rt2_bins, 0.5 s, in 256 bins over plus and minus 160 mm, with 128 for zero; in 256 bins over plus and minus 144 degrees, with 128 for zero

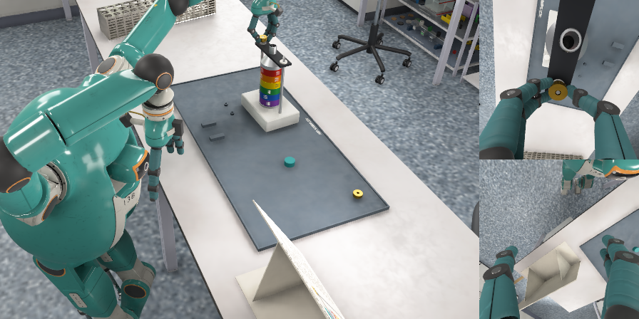R 319 -192 367, 0 0 -100, 1 100 0, 126, tips 0 -75 146, 12 74 147, -12 74 147. L 396 604 276, 0 0 -100, -68 -73 0, 17, tips 0 18 145, 12 -17 146, -12 -16 146. Base. Camera 630 -973 1108, -14 74 -65, 98 20 1

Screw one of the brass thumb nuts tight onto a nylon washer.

0 128 128 128 128 128 128 0 128 128 128 128 128 128 128 128 128 128 128 128 128 128 110 250 128 132 131 128 124 130 128 124 130 128 128 128
